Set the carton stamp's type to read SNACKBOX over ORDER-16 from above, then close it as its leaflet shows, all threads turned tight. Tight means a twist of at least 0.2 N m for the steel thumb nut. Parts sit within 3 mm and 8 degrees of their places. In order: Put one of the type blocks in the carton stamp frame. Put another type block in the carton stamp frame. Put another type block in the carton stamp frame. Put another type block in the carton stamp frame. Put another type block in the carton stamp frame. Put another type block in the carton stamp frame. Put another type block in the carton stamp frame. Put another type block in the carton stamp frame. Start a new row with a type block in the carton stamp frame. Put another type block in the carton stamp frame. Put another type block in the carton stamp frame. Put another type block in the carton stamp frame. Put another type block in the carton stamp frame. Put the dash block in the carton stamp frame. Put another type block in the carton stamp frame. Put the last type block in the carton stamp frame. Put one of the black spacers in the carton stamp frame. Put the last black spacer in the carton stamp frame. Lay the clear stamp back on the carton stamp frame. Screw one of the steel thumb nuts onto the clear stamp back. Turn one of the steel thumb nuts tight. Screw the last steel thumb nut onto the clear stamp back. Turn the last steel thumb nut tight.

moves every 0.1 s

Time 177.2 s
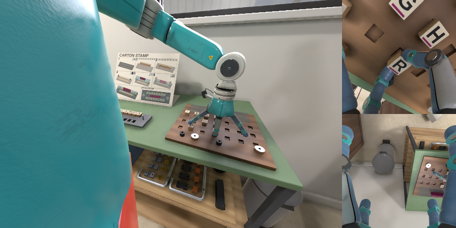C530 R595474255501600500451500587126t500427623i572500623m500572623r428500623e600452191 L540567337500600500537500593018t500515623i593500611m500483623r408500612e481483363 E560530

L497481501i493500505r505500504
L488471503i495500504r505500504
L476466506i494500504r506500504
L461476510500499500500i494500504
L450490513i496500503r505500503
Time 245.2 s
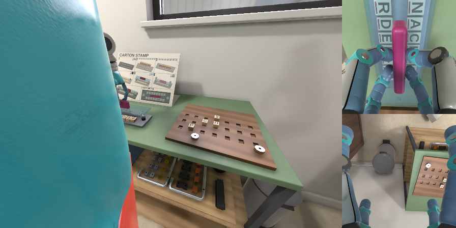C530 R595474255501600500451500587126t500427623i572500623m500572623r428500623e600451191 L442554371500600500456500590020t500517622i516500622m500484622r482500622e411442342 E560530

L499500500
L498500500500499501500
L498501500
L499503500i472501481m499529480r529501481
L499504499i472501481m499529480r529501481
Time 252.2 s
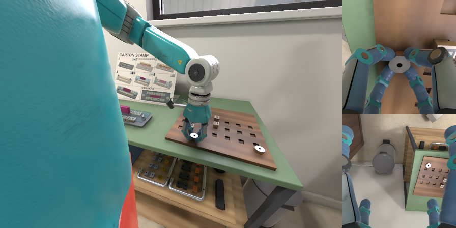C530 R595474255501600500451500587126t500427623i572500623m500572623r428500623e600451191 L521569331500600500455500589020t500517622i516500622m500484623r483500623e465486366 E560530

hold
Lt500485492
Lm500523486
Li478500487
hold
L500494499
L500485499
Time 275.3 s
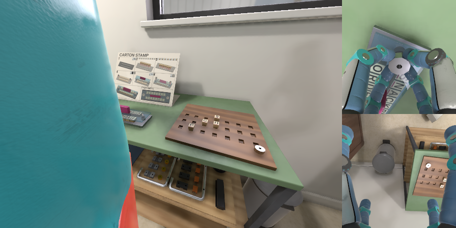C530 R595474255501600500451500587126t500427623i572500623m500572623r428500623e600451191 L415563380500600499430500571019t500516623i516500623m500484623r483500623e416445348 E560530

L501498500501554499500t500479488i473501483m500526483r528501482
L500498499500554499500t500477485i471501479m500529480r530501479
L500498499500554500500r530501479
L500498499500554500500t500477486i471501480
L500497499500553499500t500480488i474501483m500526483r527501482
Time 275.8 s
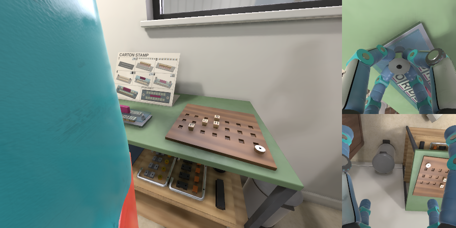C530 R595474255501600500451500587126t500427623i572500623m500572623r428500623e600451191 L415563381500600499521501598019t500516623i516500622m500484623r483500623e415446346 E560530

L500497499500553499500t500478487i472501482m500528482r529501481
L500498499501554499500t500477486i471501480m500529480r530501479
L500497499501554500500t500480488i474501483m500526483r527501482
L500497499501554500500t500484491i479501488m500521488r522501487
L500498499500554500500t500482491i478501487m500522487r524501486
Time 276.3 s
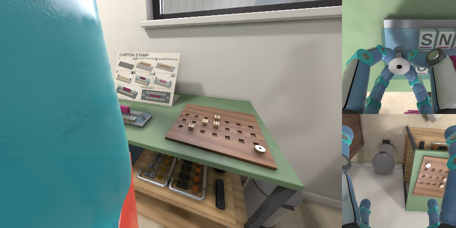C530 R595474255501600500451500587126t500427623i572500623m500572623r428500623e600451191 L415563380500600500593500536019t500516623i516500623m500484623r483500623e413446345 E560530

L500497499500554499500t500483491i479501488m500521488r522501487e493502496
L500497499500553499500i479501488r522501487
L500498500501553500500i479501488r522501487
L500498500501553500500i479501488r522501487
L500497500500554500500i479501488r522501487
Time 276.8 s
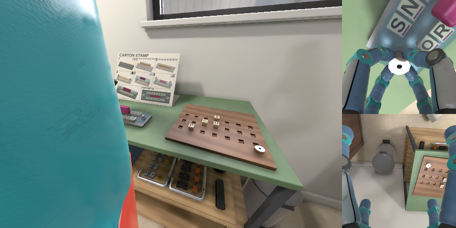C530 R595474255501600500451500587126t500427623i572500623m500572623r428500623e600451191 L415563380500600500582500442019t500516623i516500623m500484623r483500623e410447344 E560530

L500497500500554500500i479501488r522501487e493503495
L500497499500554500500i479501488r523501487
L499497499500553499500i479502488r523502487
L499497499500550499500i479502488r523502487
L500497500501532500500i479502487r522502486
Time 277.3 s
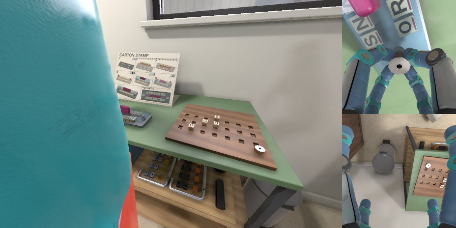C530 R595474255501600500451500587126t500427623i572500623m500572623r428500623e600451191 L415563380500600499502499400019t500516623i516500623m500484623r483500623e408449342 E560530

Li479502487r522502486
L500497500500502500500i479502487r522502486
Li479502487r522502487
Li479502487r522502487
Li479502487r522502487
Li479502487r522502487
Li479502487r522502487
L499496500i479502487r522502487
Li479502487r522502487
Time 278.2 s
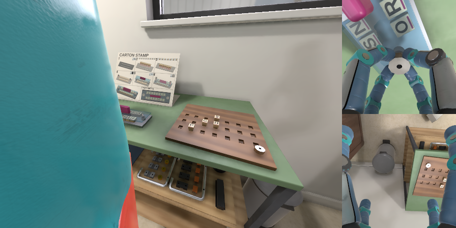C530 R595474255501600500451500587126t500427623i572500623m500572623r428500623e600451191 L415563380500600500498500400019t500516623i516500623m500484623r483500623e408449342 E560530

Li479502487r522502487
L499497499i479502487r522502487
Li478502487r522502487
Lt500491496i489501495m500511495r512501495
L499498499500499500500t500501500i499500500m500501500r501500500
L499498499500497500500t500502500i501500500m500499500r499500500
L500498500500494500500t500502500i502500500m500498500r498500500
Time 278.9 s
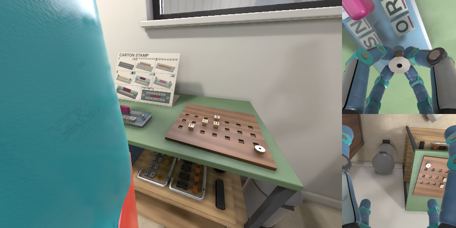C530 R595474255501600500451500587126t500427623i572500623m500572623r428500623e600451191 L415563380500600500501500400023t500519624i518500624m500482623r481500624e407449342 E560530

L500498500500483500500t500503499i503500499m500497499r497500499
L500498499500465500500t500506499i507500499m500493499r493500499
L500499499500451500500t500506499m500494500r494500499
L500499499499447500500t500504500i504500500r496500500
L500499499499446500500t500501500e503499502
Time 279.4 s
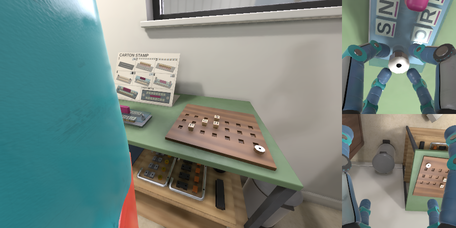C530 R595474255501600500451500587126t500427623i572500623m500572623r428500623e600451191 L415563380500600499568499427036t500525623i524500623m500476623r475500623e409447343 E560530

L500499500500447500500
L500499500500446500500
L500499500500447500500
L500499500499447500500
L499499499499447500500
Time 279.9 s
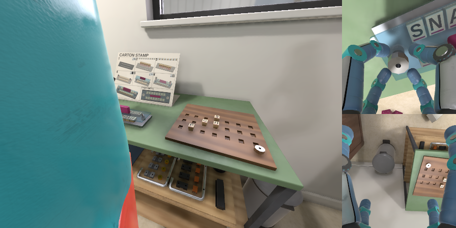C530 R595474255501600500451500587126t500427623i572500623m500572623r428500623e600451191 L416563380501600499599499517036t500525623i524500623m500476623r475500623e412446345 E560530

L499499499500446501500
L500499499500446501500
L500499500500446500500
L499499500500447500500e501500501
L499499500499447500500
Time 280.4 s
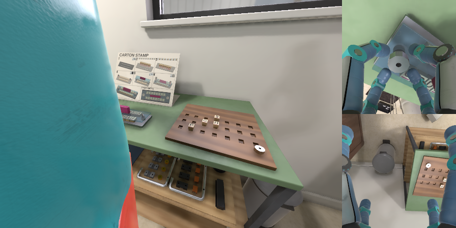C530 R595474255501600500451500587126t500427623i572500623m500572623r428500623e600451191 L415563380500600500540500591036t500525623i524500623m500476623r475500623e414446346 E560530

L500498500499446500500
L499499500499446501500
L500499500500446501500
L500499500500447500500
L500499499500447500500
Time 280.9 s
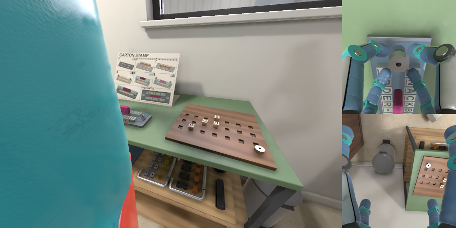C530 R595474255501600500451500587126t500427623i572500623m500572623r428500623e600451191 L415563380500600500446500584036t500525623i524500623m500476623r475500623e416445347 E560530

L499499499500447500500
L500499499499446500500
L500499500499446500500
L499499500499446500500
L499499500500447500500
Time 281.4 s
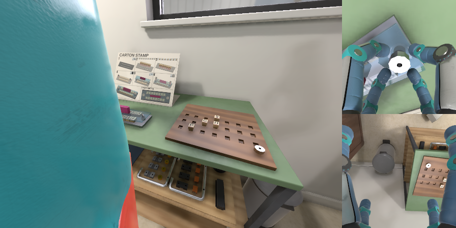C530 R595474255501600500451500587126t500427623i572500623m500572623r428500623e600451191 L415563380501600500400501500036t500525623i524500623m500476623r475500623e418444348 E560530

L500499500500447501500e501500501
L500499499499446501500
L500499499499446500500
L499499499500446500500
L499499500500446500500
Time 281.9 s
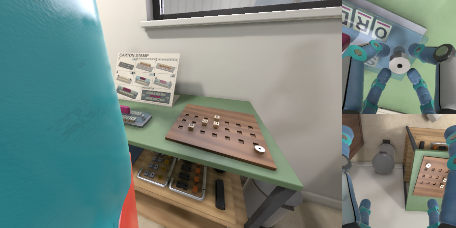C530 R595474255501600500451500587126t500427623i572500623m500572623r428500623e600451191 L415563380500600500444500417036t500525623i524500623m500476623r475500623e420444349 E560530

L499499500500458500500
L500499500500479500500
hold
hold
hold
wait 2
